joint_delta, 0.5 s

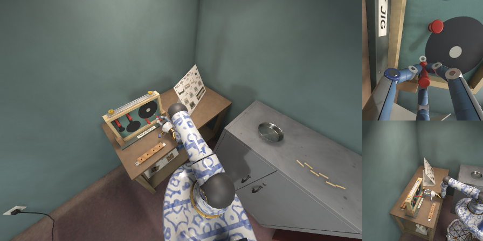R joints -11 77 -5 103 -20 -92 20, 648 168 93, 86 50 1, 13 -23 97, 7, tips 0 -10 146, 11 8 146, -10 6 145. Torso joints 576. Base. Camera 15 134 835, 61 -14 -78, -22 -97 0

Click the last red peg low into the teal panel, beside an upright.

R499503503484503513502498t499517490i477485483m519491488
